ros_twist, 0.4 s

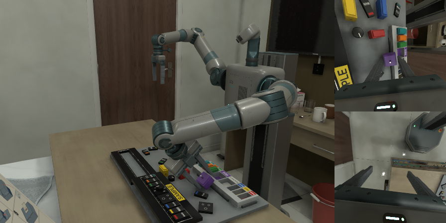R 383 -501 255, 0 0 -100, 0 100 0, 128. L 566 383 53, -63 -9 -77, -76 -11 64, 54. Base. Camera 1018 1086 545, -39 -88 -28, -92 40 1

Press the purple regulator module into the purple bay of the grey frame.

right_twist: {linear: {x: 0.000, y: 0.000, z: 0.000}, angular: {x: 0.00, y: 0.00, z: 0.00}}
right_gripper: {position: 0.128}
left_twist: {linear: {x: 0.000, y: 0.000, z: 0.002}, angular: {x: 0.00, y: 0.00, z: 0.00}}
left_gripper: {position: 0.031}
cmd_vel: {linear: {x: 0.000, y: 0.000}, angular: {z: 0.000}}
